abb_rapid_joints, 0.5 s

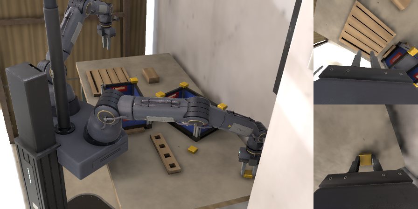R joints 58 64 27 43 -42 64 -67, 456 -650 -2, 0 0 -100, 56 -83 -1, 35. L joints -5 44 -39 64 8 71 -27, 561 397 223, 0 0 -100, -1 -100 0, 26. Torso joints 581. Base. Camera -705 -1095 1086, 64 55 -54, 67 -74 4
T_ROB_R: MoveAbsJ [58.3,64.5,27.1,43.5,-42.1,64.3,-67.4], vmax, fine, tool0;
T_ROB_R: g_MoveTo 35.4;
T_ROB_L: MoveAbsJ [-4.6,43.6,-39.4,63.8,8.3,71.0,-26.8], vmax, fine, tool0;
T_ROB_L: g_MoveTo 25.9;
Set_torso [580.8];
Set_base [0.0,0.0,0.0];

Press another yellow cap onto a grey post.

T_ROB_R: MoveAbsJ [56.9,49.9,25.9,70.5,-42.9,55.8,-56.9], vmax, fine, tool0;
T_ROB_R: g_MoveTo 25.6;
